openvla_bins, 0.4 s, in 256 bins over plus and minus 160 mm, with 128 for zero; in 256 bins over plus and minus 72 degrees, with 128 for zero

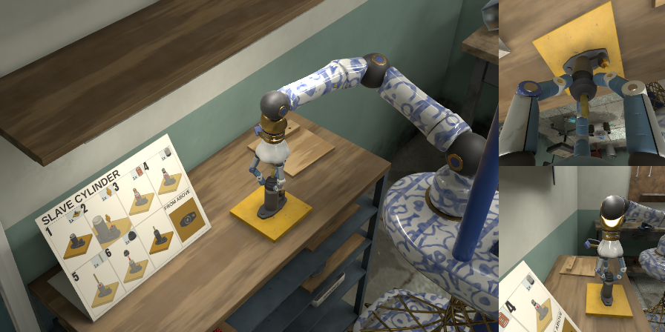R 61 43 1830, -1 78 62, 100 6 -6, 35, tips 0 -24 146, 23 13 147, -22 14 146. Camera 1381, 0 -74 -67

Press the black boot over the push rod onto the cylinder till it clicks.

128 124 123 132 129 126 35 128 128 128 128 128 128 128 128 128
